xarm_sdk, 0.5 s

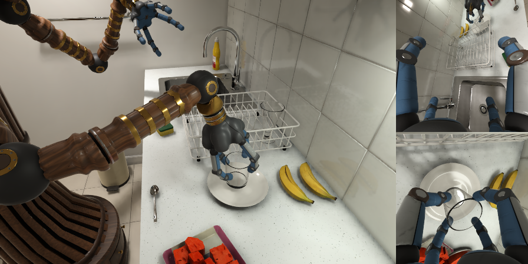R 836 -378 97, 38 -6 -92, 57 -77 29, 73, tips 0 -45 178, 47 -1 178, -1 48 178, -46 0 178. L 662 188 377, 57 -65 -50, -79 -61 -9, 195, tips 0 110 179, 110 0 179, 0 -110 179, -110 0 179. Camera 626 -898 593, 14 82 -56, 98 -18 -1
right.set_servo_cartesian([836.4, -377.8, 97.4, 162.7, -15.2, 41.2])
right.set_gripper_position(320)
right.move_thumb(0.0, -45.1, 178.3)
right.move_index(46.6, -0.9, 178.1)
right.move_middle(-0.5, 47.9, 178.2)
right.move_ring(-46.3, -0.2, 178.3)
left.set_servo_cartesian([661.9, 188.0, 377.4, -169.8, -59.2, -60.9])
left.set_gripper_position(850)
left.move_thumb(0.0, 109.8, 178.8)
left.move_index(109.9, 0.0, 178.8)
left.move_middle(0.0, -109.9, 178.8)
left.move_ring(-109.9, 0.0, 178.8)

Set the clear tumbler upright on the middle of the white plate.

right.set_servo_cartesian([838.2, -379.0, 92.7, 164.2, -15.5, 40.8])
right.set_gripper_position(254)
right.move_thumb(0.0, -31.2, 173.1)
right.move_index(25.6, 1.6, 171.1)
right.move_middle(1.9, 26.9, 171.1)
right.move_ring(-24.5, 0.1, 170.3)
left.set_servo_cartesian([662.0, 188.0, 377.6, -169.8, -59.2, -61.0])
